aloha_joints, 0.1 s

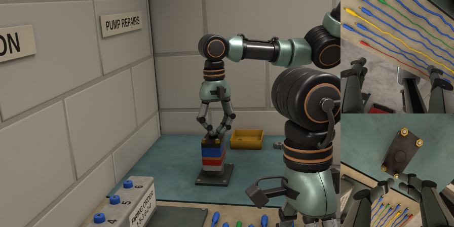R joints 13 24 86 24 -100 170, 485 -387 162, 0 0 -100, -99 -15 0, 8, tips 0 -15 143, 12 10 145, -12 10 145. L joints 24 0 77 0 -101 90, 545 237 163, 0 0 -100, 0 -100 0, 126, tips 0 75 145, 12 -74 147, -12 -74 147. Torso joints 897. Base. Camera 789 687 521, -15 -95 -26, -98 18 -8
[0.417, -0.001, 1.351, -0.003, -1.767, 1.571, 1.00, 0.000, 0.075, 0.145, 0.012, -0.074, 0.147, -0.012, -0.074, 0.147, 0.235, 0.415, 1.509, 0.412, -1.747, 2.962, 0.06, 0.000, -0.015, 0.143, 0.012, 0.010, 0.145, -0.012, 0.010, 0.145, 0.897, 0.000, 0.000, 0.000]

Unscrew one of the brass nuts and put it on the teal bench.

[0.417, -0.001, 1.351, -0.002, -1.767, 1.571, 1.00, 0.000, 0.075, 0.145, 0.012, -0.074, 0.147, -0.012, -0.074, 0.147, 0.232, 0.403, 1.473, 0.398, -1.711, 2.973, 0.11, 0.000, -0.017, 0.145, 0.012, 0.016, 0.146, -0.012, 0.016, 0.146, 0.897, 0.000, 0.000, 0.000]
